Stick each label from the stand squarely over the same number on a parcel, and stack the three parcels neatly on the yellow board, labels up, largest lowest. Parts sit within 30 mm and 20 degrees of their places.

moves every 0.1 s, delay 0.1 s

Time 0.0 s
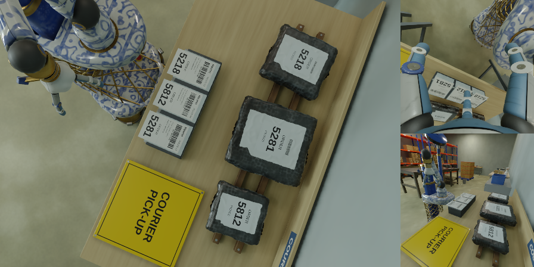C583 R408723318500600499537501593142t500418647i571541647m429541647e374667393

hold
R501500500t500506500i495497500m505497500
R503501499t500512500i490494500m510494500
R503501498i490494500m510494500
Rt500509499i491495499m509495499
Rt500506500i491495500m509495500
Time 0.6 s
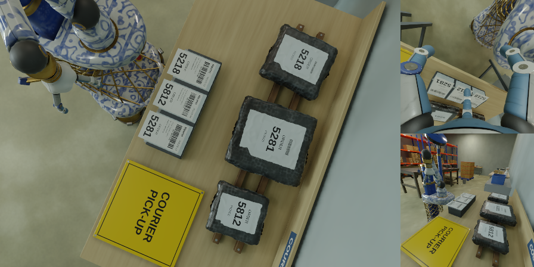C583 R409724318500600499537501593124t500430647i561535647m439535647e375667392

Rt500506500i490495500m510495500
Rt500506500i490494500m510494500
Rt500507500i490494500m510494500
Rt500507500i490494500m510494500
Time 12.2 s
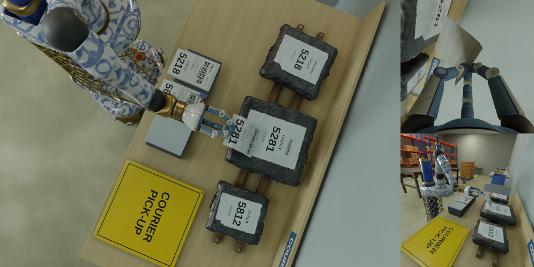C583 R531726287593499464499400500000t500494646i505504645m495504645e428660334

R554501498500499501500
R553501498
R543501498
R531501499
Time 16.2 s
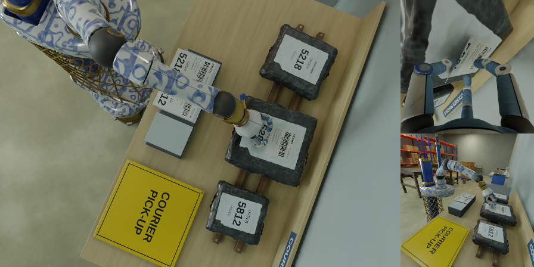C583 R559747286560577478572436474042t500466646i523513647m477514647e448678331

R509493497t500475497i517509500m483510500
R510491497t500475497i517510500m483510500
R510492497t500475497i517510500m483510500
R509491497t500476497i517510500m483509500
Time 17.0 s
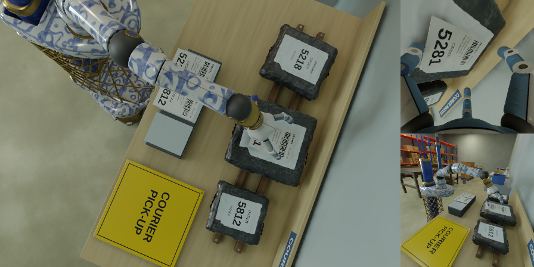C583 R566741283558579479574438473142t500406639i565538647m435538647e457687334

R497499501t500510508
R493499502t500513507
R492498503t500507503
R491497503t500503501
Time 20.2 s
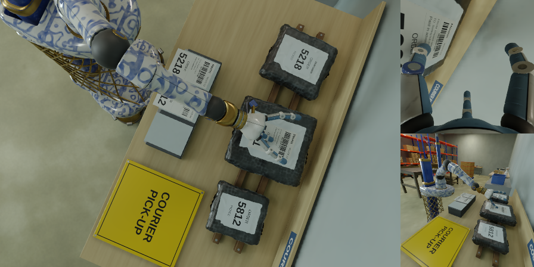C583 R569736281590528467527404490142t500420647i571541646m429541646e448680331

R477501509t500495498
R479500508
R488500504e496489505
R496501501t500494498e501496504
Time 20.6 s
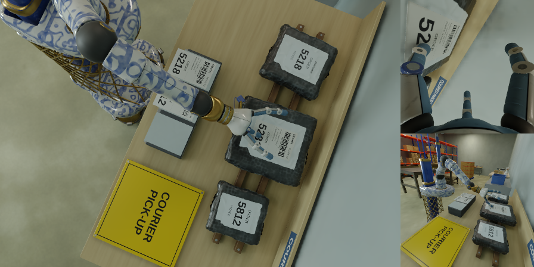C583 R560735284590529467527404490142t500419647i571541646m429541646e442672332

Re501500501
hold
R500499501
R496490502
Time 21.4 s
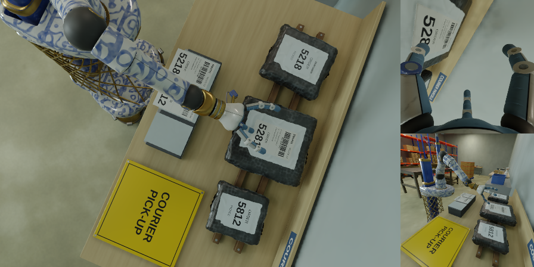C583 R552730288590529466527404490137t500422646i565538647m434538647e438663336

R457504523500501499500t500510500i490494500m510494500
R456506524499501499500t500507500i490494500m511494500
R455506525t500505500i490494500m511494500
R456506524500501499500t500505500i490494500m511494500
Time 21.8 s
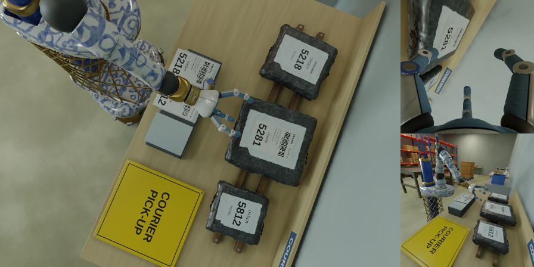C583 R533732298589527464526404490109t500435647i553531647m447531647e430653343

R456506524t500507500i490494500m511494500e481487510
R455506524500501499500t500508500i490494500m511494500e482488510
R457505524t500509500i490494500m510494500e485489510
R466505519t500509500i490494500m510494500e489492507
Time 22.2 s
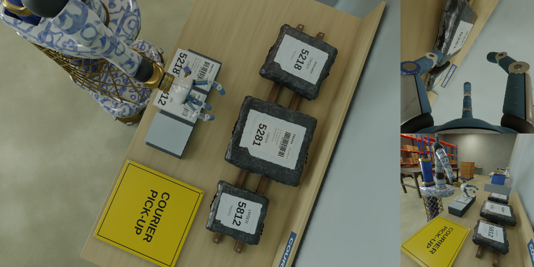C583 R513734309589526463524404490085t500443647i541524647m460524647e422647348

R475504514500501500500t500509500i490494500m510494500e492495504
R487502508t500509500i489494500m510494500e495498502
Rt500512500i489494500m510494500e498500500
Rt500512500i489494500m510494500
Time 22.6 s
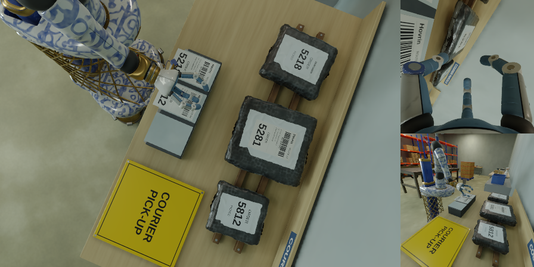C583 R504735314589526462524404490060t500454647i530517647m471517647e419644350

Rt500512500i491495500m506496500
Rt500512500i495497500m504497500
Rt500512500i497498500m503498500 B497502500
Rt500507499i498499499 B491506500
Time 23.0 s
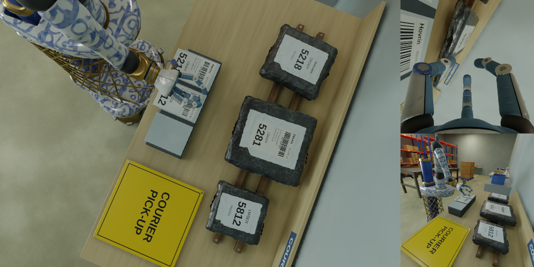C583 R504735314589526462524404490037t500469647i520512647m479512647e419644350

Rt500509497i487492494m514492494 B483512500
R499499501t500503500i499500500m501500500 B476517500
Rt500505499i494497498m506497498 B470521500
Rt500497502i506504503m494503503 B465524500
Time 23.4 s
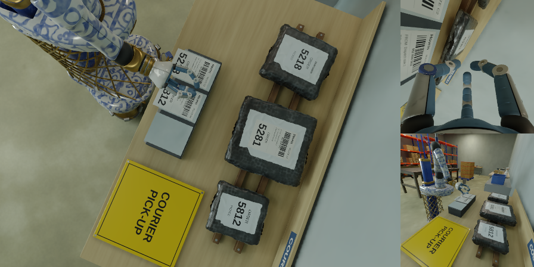C583 R499735322589526462524404490021t500477645i514508645m486508645e414644357

Rt500500501 B462526500
Rt500500501 B460527500
B460528500
Ri501500500 B463526500
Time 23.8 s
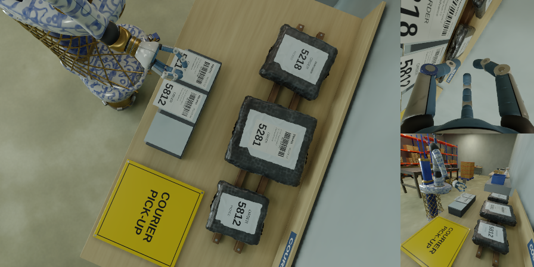C583 R487735339589526462524404490028t500477647i519511647m481510647e403644373

B466524499
B470521499
B477516500
B484511500
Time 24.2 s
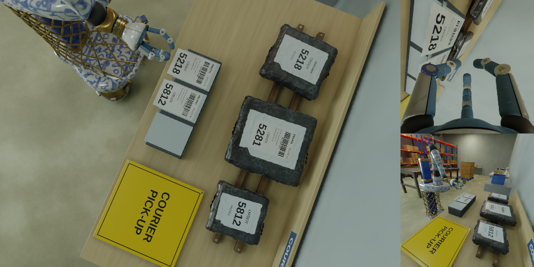C583 R478735353589526462524403490028t500478647i519511647m481510647e393644388

B493505500
hold
hold
hold
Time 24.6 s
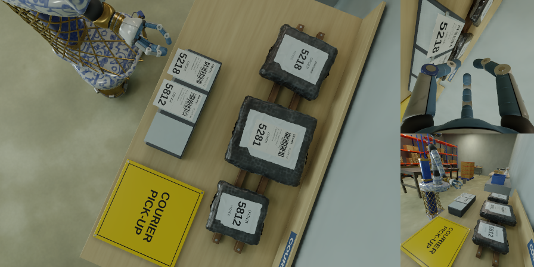C583 R476735356589526462524404490028t500478647i519511647m481510647e390644393

hold
R499514500499500499500
R498528501499500497500
R498538500499500496500
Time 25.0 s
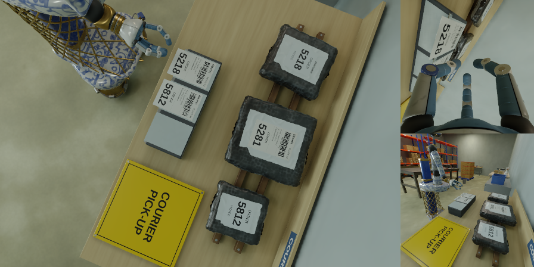C583 R476739356589525462523403490028t500478647i519511647m481511647e391646390

R498541501498499495500
R500536500498499496500
R503527498498500497500
R508515497499500498500
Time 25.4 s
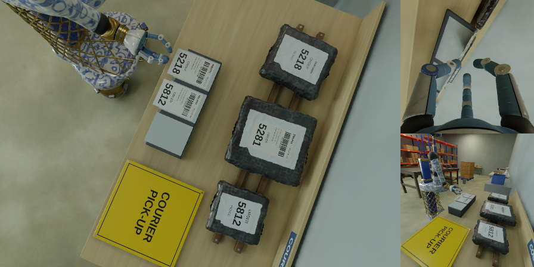C583 R475755356591518462517402493028t500478647i519511647m481510647e397663373

R512506495500500498500
R513501495
R512500495
R507499497
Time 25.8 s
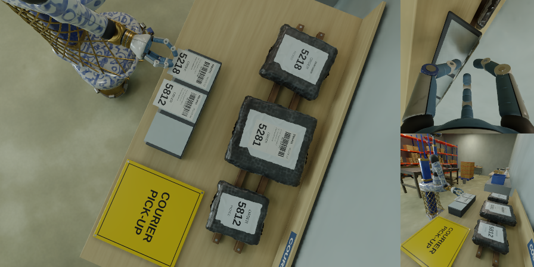C583 R480758354591516462514401494028t500478647i519511647m481510647e401670369

hold
hold
Rt500503500i497499500m503499500
R500500500t500505500i495498500m505498500
Rt500505500
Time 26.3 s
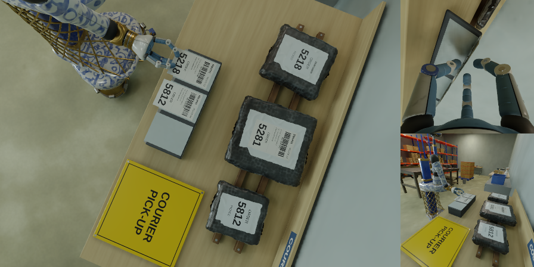C583 R482758353591516461515401493027t500478647i519511647m481510647e401670369

Rt500505500i496497500m505497500
R500500500t500505500i496497500m505497500
Rt500505500i496497500m505497500
Rt500505500i495497500m505497500
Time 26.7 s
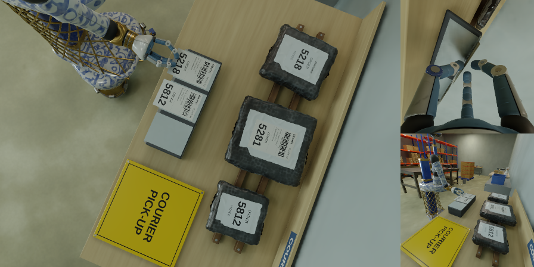C583 R482758353591516461515401493015t500485647i514508647m487508647e401670369

R500500500t500505500i495497500m505497500
Rt500505500i495497500m506497499
Rt500505500i495497500m506497499
Rt500506500i495497499
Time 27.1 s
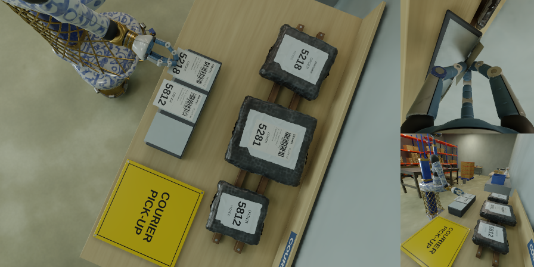C583 R481758353591516461515401493004t500490647i509505647m492505648e401670369

Rt500511493i485491490m515490490
Rt500522485i473483476m527483476
Rt500530476i465478463m535478462
Rm534479464
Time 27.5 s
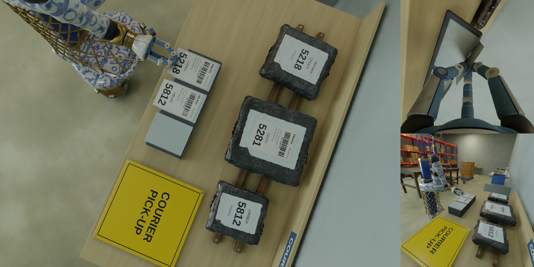C583 R482758353591516461515401493000t500492647i506504647m495504647e401670369

Ri466480466m534479465
R499500501
hold
R499501500499500500500t500528479
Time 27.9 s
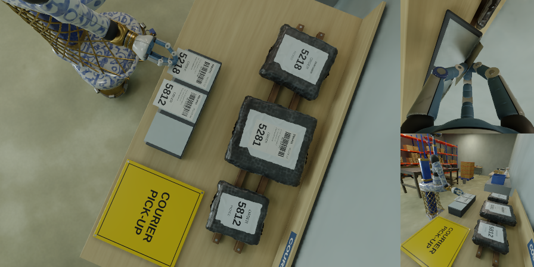C583 R482758353591516461515401493000t500493646i505503646m496503646e402670369

hold
hold
R499500500
hold
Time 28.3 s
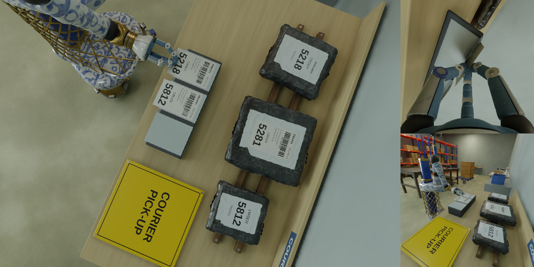C583 R482758353591516461515401494000t500493646i505503646m496503646e402670369

hold
R502489499499500497500
R505477498498500495500
R508471497498500494500
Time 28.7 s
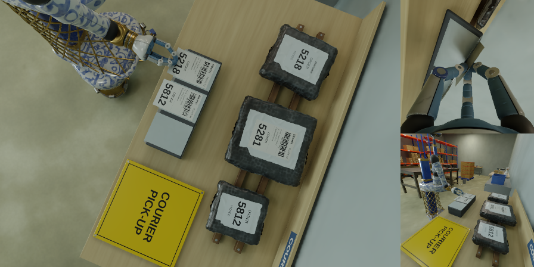C583 R482757353591514461513401495000t500494645i505504646m496504646e402670369

R510471496498500494500
R513469494497500494500
R517467492497500494500e496488508
R522467491498500496500
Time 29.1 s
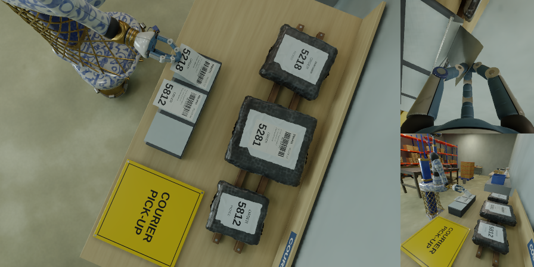C583 R486744351592505461505400498000t500494646i505504646m496504646e400664373

R526467490499500497500
R534472496
R541479504500501500500
R546489512500502500500
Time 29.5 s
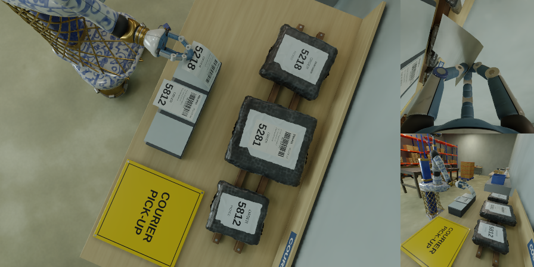C583 R498730348592500461500400500000t500494645i505504646m496504646e401659378

R548496519500502500500
R547500522500502500500
R547500523500502500500
R548500523
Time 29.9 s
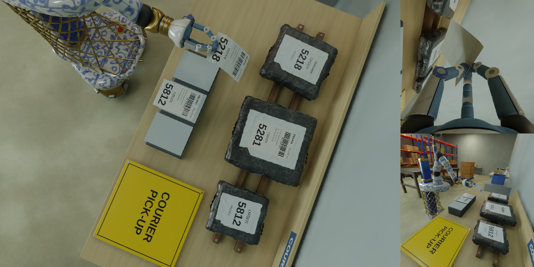C583 R518727355591499459499400500000t500494645i505504646m496504646e413661383

R547500523500502501500e529516510
R546500522
R546500522500502500500
R538501519
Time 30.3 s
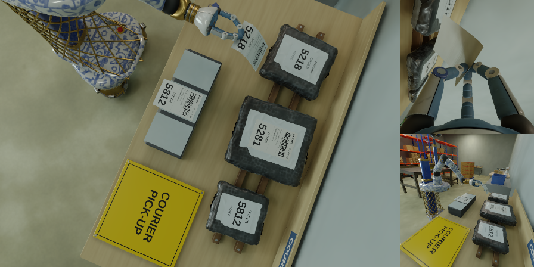C583 R539726364590500456500400500000t500494645i505504646m496504646e425668387

R527501514
R514501507
hold
hold
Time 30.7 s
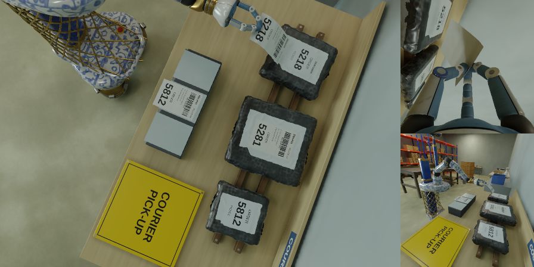C583 R551726370589499455499400500000t500494645i505504646m496504646e434673392

hold
hold
B504500500
B512501500
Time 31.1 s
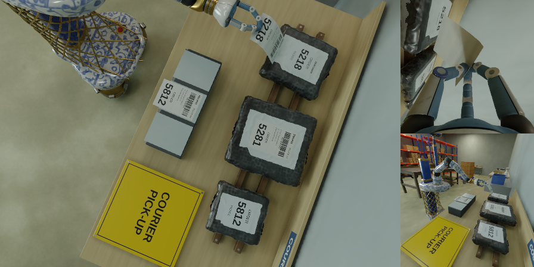C583 R551726370589500455500400500000t500494645i505504646m496504646e434673392

R501501500 B520501500
B527502500
B532502500
B536503500
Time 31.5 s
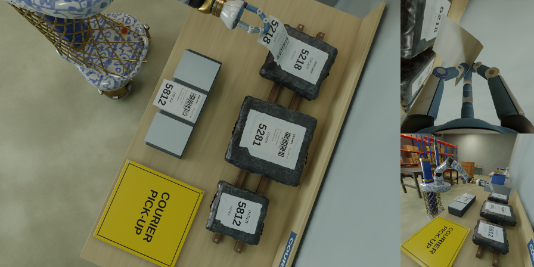C583 R558726368589500455500400500000t500494645i505504646m496504646e441673389

B538503501
B539503501
B537502500
B533502500
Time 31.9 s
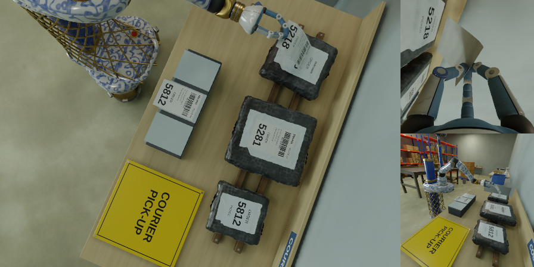C583 R574726364590500455500400500000t500494645i505504646m496504646e457673385

B528502500
B521502500
B513501500
B506500500
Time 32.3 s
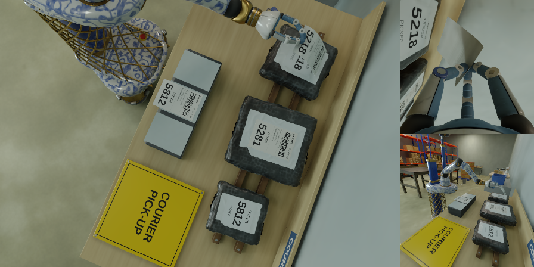C583 R586727360589500455500400500000t500494645i505504646m496504646e468673381

hold
hold
hold
hold
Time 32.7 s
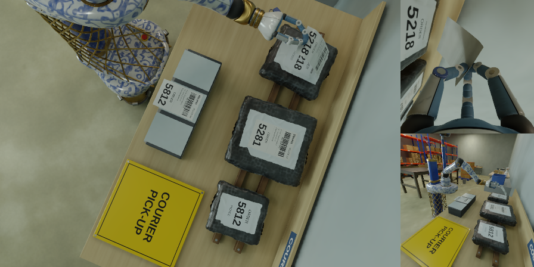C583 R587726359589500455500400500000t500494645i505504646m496504646e470673381

R499513500
R497525500
R497527500501500502500
R496522501502500504500
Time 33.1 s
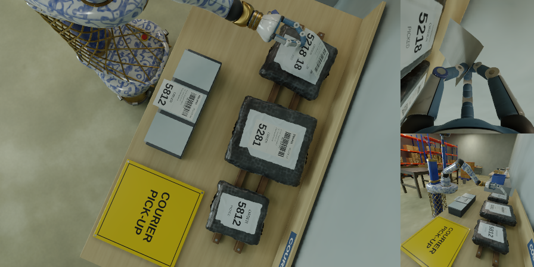C583 R587732359589500455500400500000t500494645i505504646m496504646e471676380

R495515501502501505500
R495510502503501506500
R495506503503500506500
R495505503503500506500
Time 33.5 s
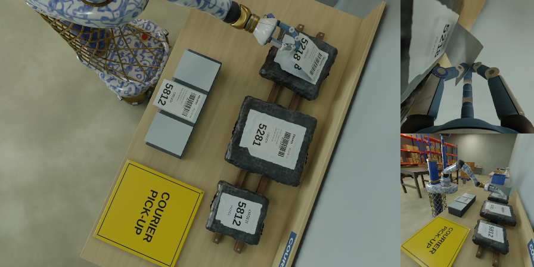C583 R585740360589509455508400496000t500494645i505504646m496504646e471676380

R496506502503500507500
R496506502504500507500
R497504501504500506500
R497504501503500506500
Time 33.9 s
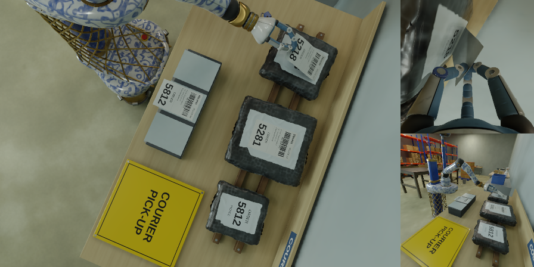C583 R583742361588518455516402492000t500494645i505504646m496504646e470674381

R497505501503500506500
R498504502503500506500
R498504501503500507500
R498504501504500507500t500522485i473484476m527483476
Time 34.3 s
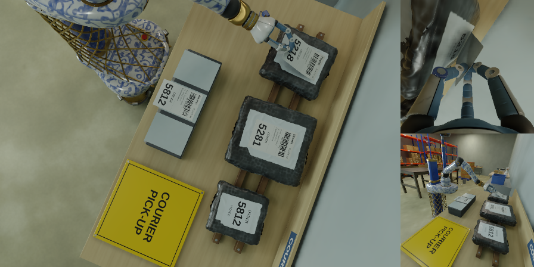C583 R582745361586528457525404487000t500494645i505504646m496504646e469671382

R499503500505500509500t500508496i490494494m510494494
R500501499505500512500t500499500i501500500m499500500e498489510
R502498499506500513500t500499500i501501500m499501500
R503497498507500512500t500498499i501501499m499501499
